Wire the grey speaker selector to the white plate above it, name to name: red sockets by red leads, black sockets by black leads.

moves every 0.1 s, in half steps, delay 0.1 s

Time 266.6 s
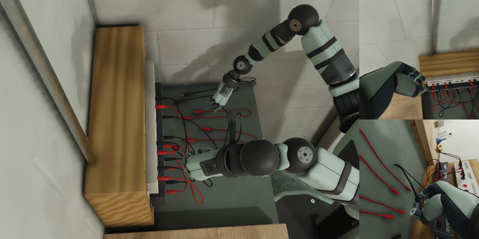C560 R532808446461591513465499406001t514529590i515548591m506537553r492535548e593709457 L508695339492580560590479539008t513471605i518450605m503450605r490449602e601682303

R495394503499486488500t502513493i503488493r500501499
R480396503500488494500
R466400503499490498500t502510495i500490494
R449412503501492502500t502506497i502494496
R435428503503490505500t501505498i501495497
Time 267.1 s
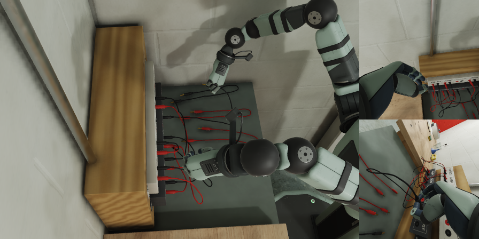C560 R526780447467594508476500403001t514530590i516548591m506538553r491536547e600696451 L508695339492580560590479539008t513471605i518450605m503450605r490449602e601682303

R419454505506486515500
R406478506509484525500t501506497i500494497
R406496504510482528500t501508496i501493496
R410506503509484527500t502509496i502492496
R422510502507490517500t502510495i502490495
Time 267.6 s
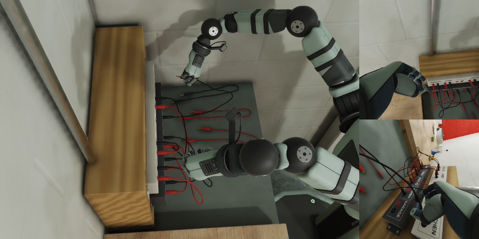C560 R501772449449586509490504401002t514529590i515549591m506538553r491536547e590705451 L508695339492580560590479539008t513471605i518450605m503450605r490449602e601682303

R438512500t502512494i502489494
R456512497t502513493i502488493
R470510496
R486504495t502511495i502490494
Rt501506497i501494496
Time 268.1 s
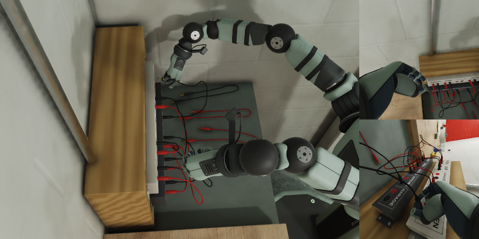C560 R486776449445583509493506400001t514530590i515548591m506538553r491536547e578722450 L508695339492580560590479539008t513471605i518450605m503450605r490449602e601682303

Rt501505498i501495497
hold
hold
hold
hold
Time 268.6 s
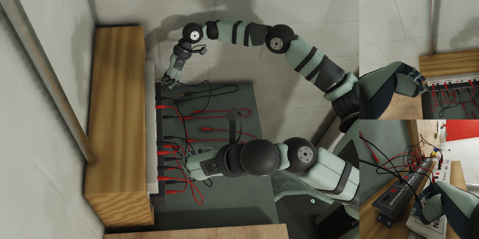C560 R486776449445583509493506400002t514529590i515549591m506538553r491536547e578723450 L508695339492580560590479539008t513471605i518450605m503450605r490449602e601682303

hold
hold
hold
hold
R503496497
